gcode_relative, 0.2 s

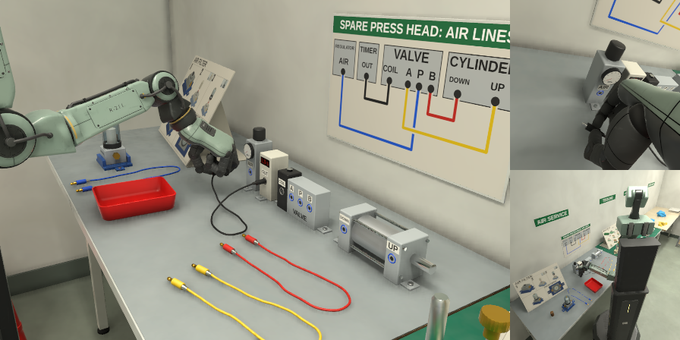R 337 404 38, -11 21 -97, 98 19 -7, 0, tips 22 43 128, 25 66 130, 8 54 77, -13 51 68. Base. Camera 741 -623 455, -26 90 -34, 96 28 0

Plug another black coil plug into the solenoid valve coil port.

G91 G1 X30.4 Y-31.8 Z7.8 A3.1 B2.7 C-15.7 S0.0
